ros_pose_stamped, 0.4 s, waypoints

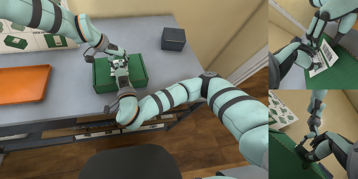R 472 -2 925, 82 3 -58, 57 3 82, 28, tips 13 15 104, 18 55 105, 4 56 105. L 520 -2 902, 1 0 -100, -13 99 -1, 32, tips 16 -17 104, 18 -62 105, 3 -61 105. Base. Head -8 50. Camera 159 -10 1304, 50 -9 -86, -14 -99 3
right_pose: {position: {x: 0.4723, y: -0.0019, z: 0.9248}, orientation: {x: 0.612, y: 0.643, z: 0.331, w: 0.321}}
right_gripper: {position: 0.0280}
right_thumb: {thumb_x: 0.0134, thumb_y: 0.0148, thumb_z: 0.1043}
right_index: {index_x: 0.0178, index_y: 0.0552, index_z: 0.1048}
right_middle: {middle_x: 0.0040, middle_y: 0.0556, middle_z: 0.1051}
left_pose: {position: {x: 0.5205, y: -0.0018, z: 0.9021}, orientation: {x: -0.066, y: 0.998, z: -0.002, w: 0.003}}
left_gripper: {position: 0.0319}
left_thumb: {thumb_x: 0.0158, thumb_y: -0.0170, thumb_z: 0.1044}
left_index: {index_x: 0.0184, index_y: -0.0619, index_z: 0.1054}
left_middle: {middle_x: 0.0035, middle_y: -0.0611, middle_z: 0.1049}
base: {forward: 0.0000, left: 0.0000, turn_left: 0.000}
head: {pan: -0.139, tilt: 0.865}

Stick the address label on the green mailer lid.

right_pose: {position: {x: 0.4633, y: -0.0029, z: 0.9584}, orientation: {x: 0.612, y: 0.642, z: 0.332, w: 0.321}}
right_gripper: {position: 0.0234}
right_thumb: {thumb_x: 0.0101, thumb_y: 0.0201, thumb_z: 0.1042}
right_index: {index_x: 0.0179, index_y: 0.0553, index_z: 0.1048}
right_middle: {middle_x: 0.0040, middle_y: 0.0553, middle_z: 0.1046}
left_pose: {position: {x: 0.5189, y: -0.0011, z: 0.8929}, orientation: {x: -0.066, y: 0.998, z: -0.001, w: -0.001}}
left_gripper: {position: 0.0349}
left_thumb: {thumb_x: 0.0143, thumb_y: -0.0161, thumb_z: 0.1053}
left_index: {index_x: 0.0173, index_y: -0.0628, index_z: 0.1054}
left_middle: {middle_x: 0.0041, middle_y: -0.0642, middle_z: 0.1062}
